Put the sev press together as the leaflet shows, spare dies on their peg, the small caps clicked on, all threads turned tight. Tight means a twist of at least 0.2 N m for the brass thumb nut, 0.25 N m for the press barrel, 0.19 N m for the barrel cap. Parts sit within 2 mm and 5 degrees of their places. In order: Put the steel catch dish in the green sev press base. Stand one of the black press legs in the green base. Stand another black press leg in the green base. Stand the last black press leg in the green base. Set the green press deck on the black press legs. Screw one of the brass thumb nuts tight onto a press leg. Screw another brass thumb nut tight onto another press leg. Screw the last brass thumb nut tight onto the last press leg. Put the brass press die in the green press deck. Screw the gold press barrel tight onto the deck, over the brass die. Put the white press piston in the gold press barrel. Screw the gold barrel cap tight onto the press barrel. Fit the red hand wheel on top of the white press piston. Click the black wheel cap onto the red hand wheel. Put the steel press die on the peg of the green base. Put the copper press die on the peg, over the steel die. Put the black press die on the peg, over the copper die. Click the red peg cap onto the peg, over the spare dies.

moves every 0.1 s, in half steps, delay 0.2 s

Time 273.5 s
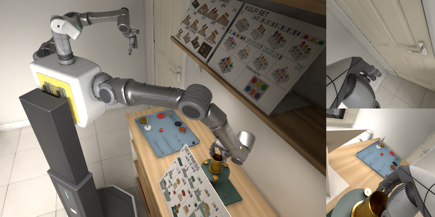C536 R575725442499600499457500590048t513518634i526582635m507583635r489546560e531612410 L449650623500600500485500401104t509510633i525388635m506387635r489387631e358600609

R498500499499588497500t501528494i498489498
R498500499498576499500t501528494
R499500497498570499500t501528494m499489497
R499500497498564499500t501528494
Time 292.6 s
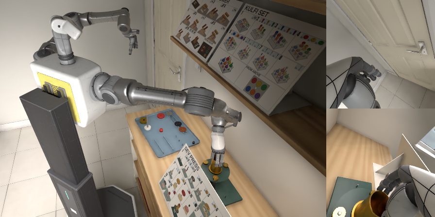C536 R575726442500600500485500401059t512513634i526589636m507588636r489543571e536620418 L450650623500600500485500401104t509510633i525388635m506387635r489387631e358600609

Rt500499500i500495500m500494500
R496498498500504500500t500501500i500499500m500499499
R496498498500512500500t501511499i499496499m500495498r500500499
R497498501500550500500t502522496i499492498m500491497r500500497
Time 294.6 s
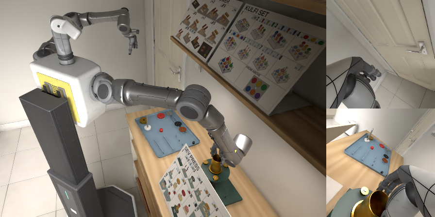C536 R575726442499600500473500596047t513518634i526582635m506581635r489547560e529611408 L449650623500600500485500401104t509510633i525388635m506387635r489387631e358600609

Rt502527494m500493498
Rt502528494m500493497
Rt502526494i500486497
Rt502525494i500485497m501491497
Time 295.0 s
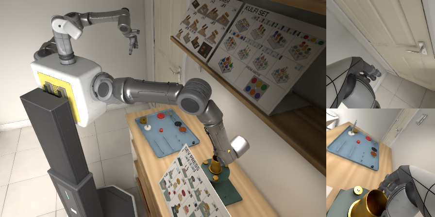C536 R577726443499600501485499599045t513518634i525582635m506577635r489547560e529608409 L450650623500600500485500401104t509510633i525388635m506387635r489387631e358600609

R487496500500498500500t501525494
R487496500500514500500t501525494
R488496498500536500500t501525495
R488496498498534499500t501526495i499486498
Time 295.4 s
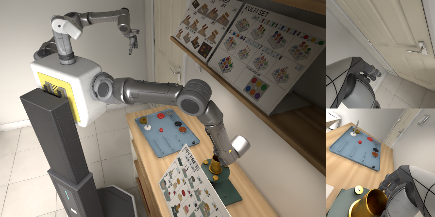C536 R577726443499600501486499599045t513519634i525583635m506577634r489547560e529609409 L450650623500600500485500401104t509510633i525388635m506387635r489387631e358600609

Rt501526494
Rt501526494
Rt501526494i498488498
Rt501526494
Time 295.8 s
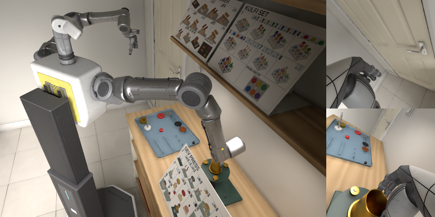C536 R577726443500600501504499600045t513518634i527581635m507577634r489547560e530604413 L450650623500600500485500401104t509510633i525388635m506387635r489387631e358600609

Rt501526494
R494494499500500500500t501526494
Rt501526494
Rt501526494
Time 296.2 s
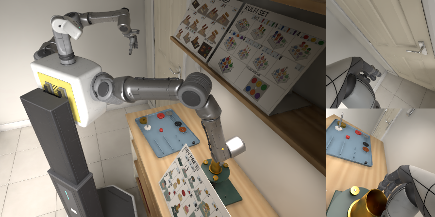C536 R577726443500600501504499600045t513518634i527581635m507577634r489547560e530604413 L450650623500600500485500401104t509510633i525388635m506387635r489387631e358600609

Rt501525494i498487497
R494496499500500500500t501525494
Rt501525495m499492498
Rt501525495
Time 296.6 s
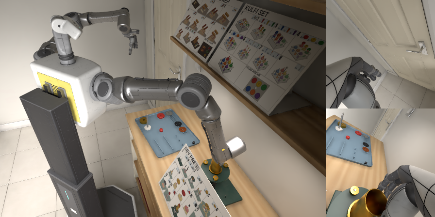C536 R577726442500600501503499600044t513519634i527582635m507577634r489547560e529604412 L449650623500600500485500401104t509510633i525388635m506387635r489387631e358600609

Rt501525495
Rt501525495i498486498
R496496500t501525494
Rt501525494
Rt501524494
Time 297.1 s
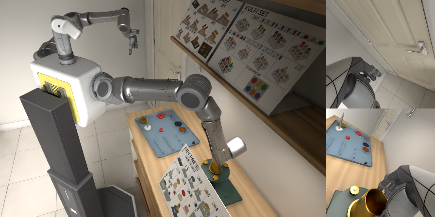C536 R577726442500600501503499600043t513520634i527582635m506576634r489547560e529605412 L449650623500600500485500401104t509510633i525388635m506387635r489387631e358600609

Rt501524494i497485497
Rt500516497i498490499m500496499
Rt500504500i500498500m500499500
Rt500499500i500501500m500501500
hold
Ri500501500m500501500
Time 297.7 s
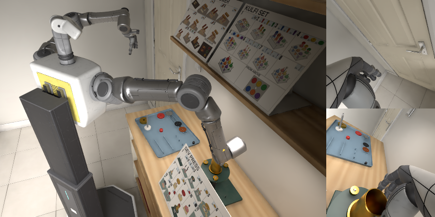C536 R577726442500600501503499600045t513518634i527583636m506576635r489547560e529605411 L449650623500600500485500401104t509510633i525388635m506387635r489387631e358600609

Rt500500499i500501500m500502500
Rt500497500i500504500m500504500
Rt499494500i499507500m500511500r500498504
Rt499495500i499505500m501509501r500499506
Rt500498500i499502500r500499506
Ri499499500m501502500r500499506
